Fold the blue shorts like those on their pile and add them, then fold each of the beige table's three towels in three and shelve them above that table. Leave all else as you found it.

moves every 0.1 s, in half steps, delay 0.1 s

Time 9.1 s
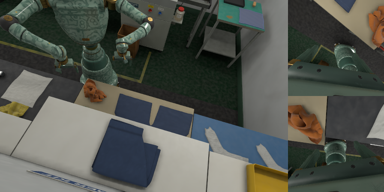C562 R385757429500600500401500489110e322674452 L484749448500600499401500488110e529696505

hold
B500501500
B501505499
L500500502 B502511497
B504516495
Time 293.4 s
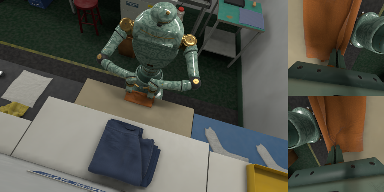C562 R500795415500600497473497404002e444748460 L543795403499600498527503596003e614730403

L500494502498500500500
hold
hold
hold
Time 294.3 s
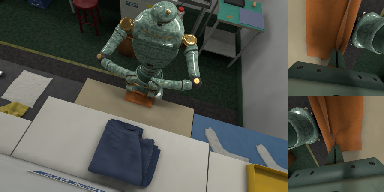C562 R500795414499600495473495404002e444747461 L543794403498600496527504596003e615729403

Re513486519 Le498488517
Re513482519 Le499484519
Re513482519 Le497484519
R500498502e513482519 Le496484517
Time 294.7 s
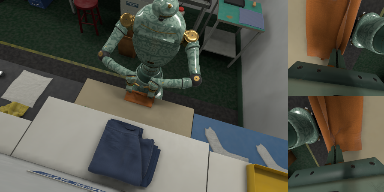C562 R500795415499600496473495404002e447744464 L543795403499600496527504596003e615726407

Re513480517 Le496484517
Re512482514 L500498502e498486515
R500498500e509486510 Le499488511
Re503490505 L500498500
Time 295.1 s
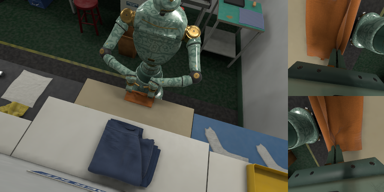C562 R500795415499600495473495404002e450740468 L543795403499600496527504596003e614722410

hold
hold
hold
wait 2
R500496502494500501500 L500496502492500502500
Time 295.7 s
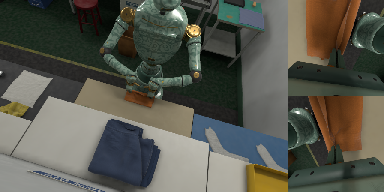C562 R500795415499600495473495404002e450739468 L543794403499600496527504596003e614721411

R500494502488500503500 L500494502486500503500
R501494504481500505500 L501492504481498505500
R501494504477500506500 L503492503477500506500
R501494504473500509500 L501494504473500507500
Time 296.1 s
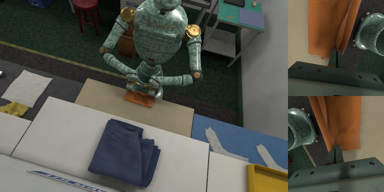C562 R501794415497599487474487404002e449739470 L543794403496599487526513596003e615721411

R501496506471500509500 L501494504469500508500
R501496506469500508500 L501496506469500508500
R502498508469500508500 L501496506469500508500
R503498505467500508500 L502498508469500508500
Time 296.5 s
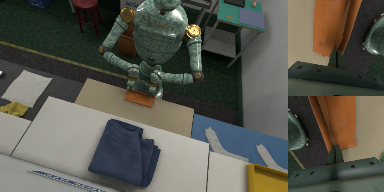C562 R501793416491594467475466409002e447742475 L543792404491594466525535590002e618723412

R502498508468500510500 L504500507469500508500
R502498508469500508500 L504500507467500508500
R503498505469500508500 L502498508468500510500
R503498505469500508500 L501498506469500510500
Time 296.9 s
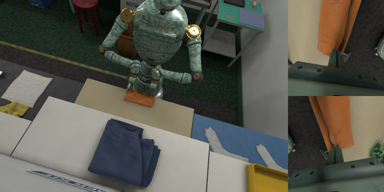C562 R501793417485583446478444420002e446746481 L544792405486583446522556580002e619728415

R501498506469502510500 L503500505469500508500
R501500506468502510500 L501500506469500508500
R501502506469500508500 L501502506469502508500
R503502505471500507500 L501502506471502507500e494524518
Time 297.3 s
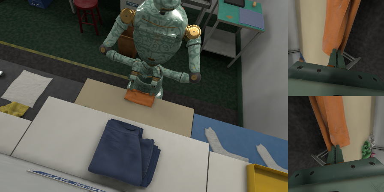C562 R502793418480568429482426435002e447750486 L544792406481567429518574565002e619735419

R503502505475500506500 L501502506475500506500
R501502504481500505500 L501502504481500505500
R500502502486500503500 L503502503486500503500
hold
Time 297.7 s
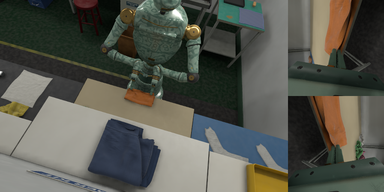C562 R502793419477553418486415449002e448752489 L544793408477552418514585550002e618740422

hold
R500498502 L500500500
hold
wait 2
R500500502500500502513 L500500502500500502513
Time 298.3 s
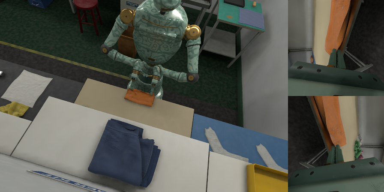C562 R502793419477550417486413452002e449752490 L545793408477550416514587548002e618741423

R501500504500500502520 L501500506500500502519
R502498510498500500500 L502498510
R503496514498500500507 L503496514498500500508
R503496518498500500500 L506496515
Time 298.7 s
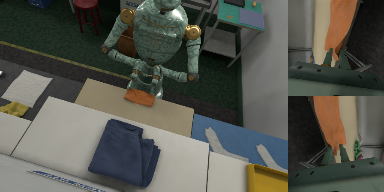C562 R503793420477550416487413452022e449753490 L545793409477550416513587548021e618741423

R503496518496500501507 L506496517496500501507
R503496518e499502504 L506496517
R502496516496500501507 L506496515498500500506
R501498510 L504498509496500501500
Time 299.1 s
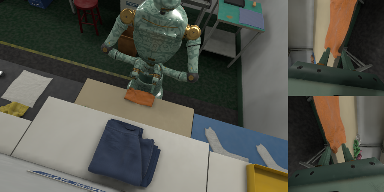C562 R503793424477548415487412454036e449753492 L546792412477548416512588546036e619743425

R500504506496500501504 L503502505494500501505
R499508502 L502506501
R500510500497500503503 L500510500496500501500e493500498
R500508500496500501500 L500510500
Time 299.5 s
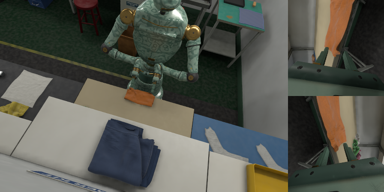C562 R503793425476546414488411456047e449754493 L547793413476546414512589544047e620745427

R500506500 L500508500498500500500
R500504500498500500500
L500500500500500500503
hold
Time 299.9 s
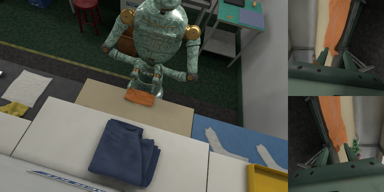C562 R503795425476544413489410458050e449754493 L547795413476544413511590543047e619745427

hold
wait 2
R500498498 L500500498
R499498496 L499498496
R499498494 L498498492
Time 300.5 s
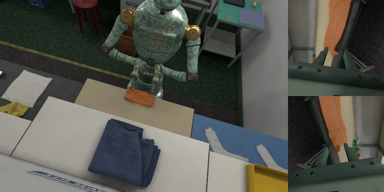C562 R503795425476543413489410458050e449754493 L547795413476544414511590543050e619745426

R498498492 L497498488498500500500
R498498490 L497498486
R499498488 L496500485
R498500486502500500500 L496500483
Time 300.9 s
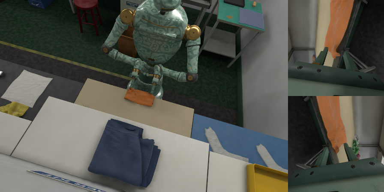C562 R503795423476543413489410458050e449754492 L546794411476543413511590542050e618744425

R496502485 L496500483
R496502485 L496502485
R497502486500500500493 L497504486500502500492
R498504492 L498504492
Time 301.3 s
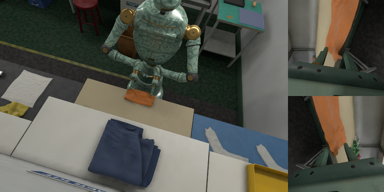C562 R502795420476544414489410457050e449753491 L545795407476543413511590542050e618742424

R500506498500500500492 L500504498500500500492
R500506502 L500506502
R501504504 L500506502
R501502504
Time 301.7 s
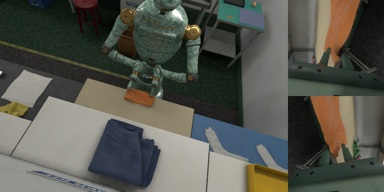C562 R502796419476544414489410457035e450753490 L545796406476543413511590542035e617742424

hold
hold
hold
R500500500500500500491 L500498502500500500492
hold
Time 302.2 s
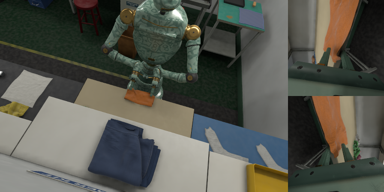C562 R502797419476544414489410457035e450753490 L545796406475543413511590542034e617742424

hold
L500500500
R500498500500500500491 L500500500500500500491
hold
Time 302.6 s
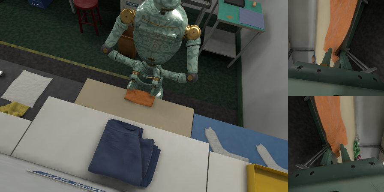C562 R502797419476544414489410457026e450753490 L545796406475543413511590542027e617742424

hold
hold
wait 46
R500500500500500500491 L500500500500500500491
hold
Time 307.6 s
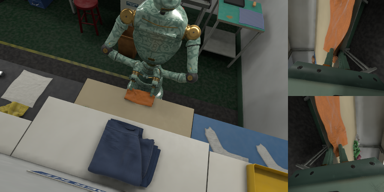C562 R502797419476544414489410457014e450753490 L545796406475544413511590542017e617742424

hold
hold
R500500502500500500494 L500498500500500500495
hold
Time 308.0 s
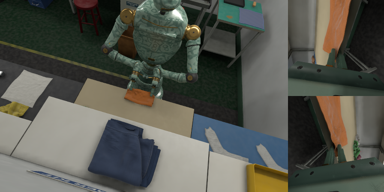C562 R502797419476544414489410457004e450753490 L545796406475543413511590542005e617742424

hold
hold
hold
R500498500
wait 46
R500490502 L500494502e499494494
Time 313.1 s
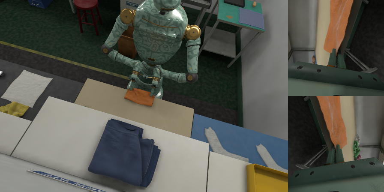C562 R502797419476544414489410457004e450753490 L545796406475543413511590541004e617742424

R499480502498500499500 L501482504e502490491
R498468500 L500470502502500500500
R497460497e492490492 L500460498501500498500
R497454488e491488488 L497454488
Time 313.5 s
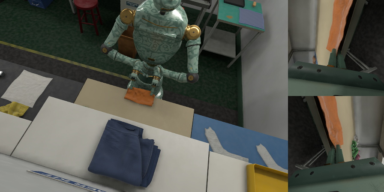C562 R502792419476544413488410458004e448753491 L545791406475544414512590543003e618740422

R495452479e492486485 L494452477
R491454471e494486483 L493454471
R490454469e493484481 L490456469
R492456469e495484479 L492458469
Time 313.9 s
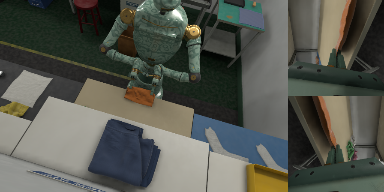C562 R500782414476544413488410458004e446750488 L544781401476545414513590543003e619736419

R492458467 L492460469
R492460467 L492462467
R489460466 L489462466
R489462464 L489464464
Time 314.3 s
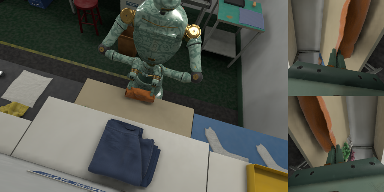C562 R498773407476544413488410458004e445746483 L542773394476545414512590543003e620730416

R489462464 L491464463
R491464463 L491464463e498464484
R491464463 L491464463e496464485
R489462464 L489464464e497466486
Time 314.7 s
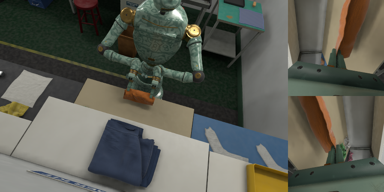C562 R496765399476544413488410458004e444742479 L540765386476544414513590543003e619723412

R489462466 L491464463e497470488
R489462464 L491462463e497470488
R491464463 L491464465e498470490
R492466467 L490466468
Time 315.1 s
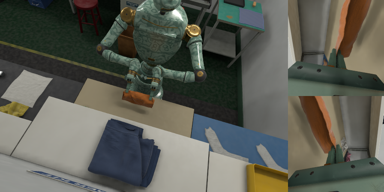C562 R494758391476544413488410458004e444738474 L537758378476544414512590543003e619716410

R493472473 L493472471
R493478479 L495478479
R497484486 L497484486
R499492494 L499492494
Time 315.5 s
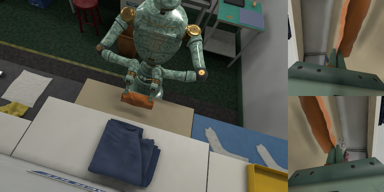C562 R492752385476544413488410458004e444734470 L536752372476545414512590543003e619711408

hold
hold
hold
hold
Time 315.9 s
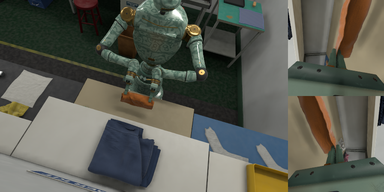C562 R492752385476544413488410458004e444734470 L536752372476544414513590543003e618711408

hold
hold
L500500500
R500492500 L500492500
R500476498e498488490 L498476499
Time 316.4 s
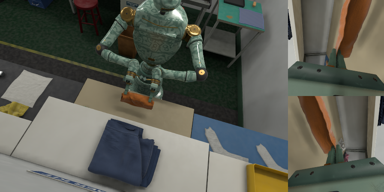C562 R492752385476544413488410458004e444734470 L535752372476545414513590543003e618710408

R499456496498500500500e497480486 L497456497498498500500
R497440495 L498438492
R497428495499500502500 L496426493497500503500e502460493
R497422495499500502500 L497418495
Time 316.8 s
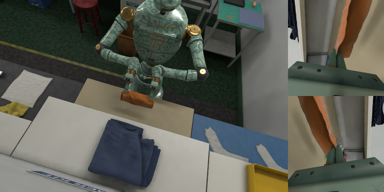C562 R491744384476543413488410459004e443730468 L535744371476544413512590542003e619707407

R497418497496500501500 L497416497496500501500
R497416497 L497416497
R498416499e502464477 L498416499496498501500
R498416500499500502500 L498414500
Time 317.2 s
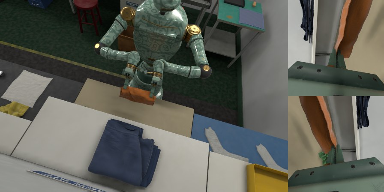C562 R491727383476541412489409460004e443725464 L534726370475542412511591540003e619698406

R499416502497500503500 L496414501496500501500e496450499
R497416505 L497414503
R498414507496502501500 L497414505496500501500
R500414508 L500416508
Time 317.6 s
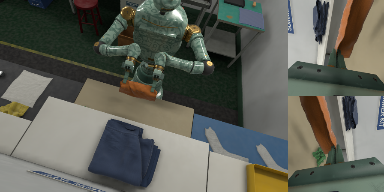C562 R490709383475540412490408461004e444717459 L534708370476540412510592538003e619688406

R500420508496500501500 L500420508
R500428508 L500428508498500500500
R498442509e503462489 L498442507496500501500
R500458506498500500500 L500456506
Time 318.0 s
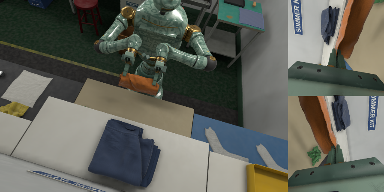C562 R490692385475538411490407463004e447710454 L534691372475539411510592537003e618679407

R499474504 L501474504
R500488502 L500490502
hold
L500498502
